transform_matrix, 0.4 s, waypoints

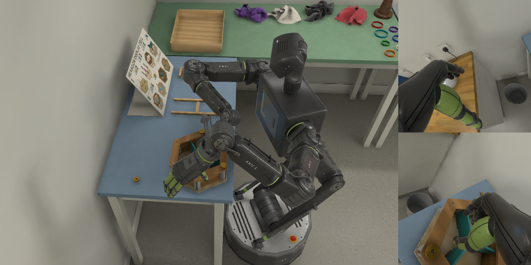R 382 59 998, 0 1 -100, 99 12 0, 32, tips 15 15 124, 15 79 126, 6 44 74, -10 40 66, -21 39 59. L 523 341 1287, -1 0 -100, -100 0 1, 96, tips 15 12 123, 21 -106 124, 4 -106 125, -13 -107 122, -28 -104 102. Base. Camera 621 955 2207, -15 -65 -75, -97 26 -3
right matrix: -0.124 0.992 0.003 0.382 0.992 0.124 0.007 0.059 0.006 0.003 -1.000 0.998; gripper: 0.032; thumb: 0.015 0.015 0.124; index: 0.015 0.079 0.126; middle: 0.006 0.044 0.074; ring: -0.010 0.040 0.066; little: -0.021 0.039 0.059
left matrix: -0.001 -1.000 -0.013 0.523 -1.000 0.001 0.002 0.341 -0.002 0.013 -1.000 1.287; gripper: 0.096; thumb: 0.015 0.012 0.123; index: 0.021 -0.106 0.124; middle: 0.004 -0.106 0.125; ring: -0.013 -0.107 0.122; little: -0.028 -0.104 0.102
base: 0.000 0.000 0.000

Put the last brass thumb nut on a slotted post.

right matrix: -0.030 1.000 0.004 0.521 1.000 0.030 0.004 0.021 0.004 0.004 -1.000 1.001; thumb: 0.015 0.014 0.124
left matrix: 0.000 -1.000 -0.014 0.523 -1.000 0.000 0.001 0.341 -0.001 0.014 -1.000 1.286
